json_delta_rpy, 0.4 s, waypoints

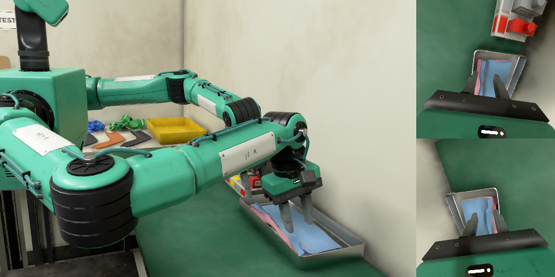R 681 -364 81, 26 5 -97, -94 -22 -26, 37. L 638 -178 78, 25 7 -97, 94 21 26, 38. Base. Camera 409 -997 428, 12 96 -25, 99 -11 2

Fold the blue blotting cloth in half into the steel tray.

{"right": {"position": {"x": -4.1, "y": -1.3, "z": 21.1}, "rotation": {"roll": -0.4, "pitch": 2.3, "yaw": 0.0}, "grip": 0.36}, "left": {"position": {"x": -4.3, "y": -1.4, "z": 20.8}, "rotation": {"roll": -0.2, "pitch": 2.0, "yaw": 0.0}}, "base": {"forward": 0.1, "left": 0.1, "turn_left": 0.0}}
